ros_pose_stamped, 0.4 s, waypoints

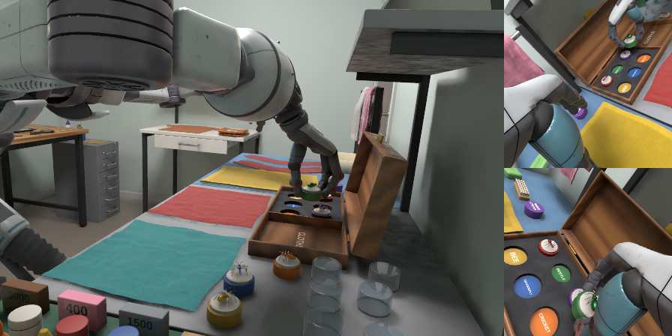R 766 -16 870, 0 -1 -100, 92 38 -1, 43, tips 22 26 153, 30 89 154, 5 89 154. L 678 376 967, 0 0 -100, -77 64 0, 119, tips 22 14 152, 30 -130 154, 6 -130 154. Camera 648 -844 1096, -3 98 -22, 100 5 6
right_pose: {position: {x: 0.7659, y: -0.0164, z: 0.8705}, orientation: {x: 0.555, y: 0.832, z: -0.005, w: 0.000}}
right_gripper: {position: 0.0425}
right_thumb: {thumb_x: 0.0215, thumb_y: 0.0260, thumb_z: 0.1531}
right_index: {index_x: 0.0300, index_y: 0.0889, index_z: 0.1541}
right_middle: {middle_x: 0.0055, middle_y: 0.0889, middle_z: 0.1539}
left_pose: {position: {x: 0.6784, y: 0.3757, z: 0.9667}, orientation: {x: -0.424, y: 0.906, z: 0.001, w: 0.002}}
left_gripper: {position: 0.1190}
left_thumb: {thumb_x: 0.0216, thumb_y: 0.0135, thumb_z: 0.1519}
left_index: {index_x: 0.0299, index_y: -0.1297, index_z: 0.1536}
left_middle: {middle_x: 0.0058, middle_y: -0.1302, middle_z: 0.1545}

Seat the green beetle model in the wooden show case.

right_pose: {position: {x: 0.7983, y: 0.0434, z: 0.8616}, orientation: {x: 0.413, y: 0.911, z: -0.001, w: 0.001}}
right_gripper: {position: 0.0276}
right_thumb: {thumb_x: 0.0225, thumb_y: 0.0376, thumb_z: 0.1512}
right_index: {index_x: 0.0297, index_y: 0.0820, index_z: 0.1532}
right_middle: {middle_x: 0.0057, middle_y: 0.0854, middle_z: 0.1530}
left_pose: {position: {x: 0.6784, y: 0.3756, z: 0.9666}, orientation: {x: -0.423, y: 0.906, z: 0.001, w: 0.002}}
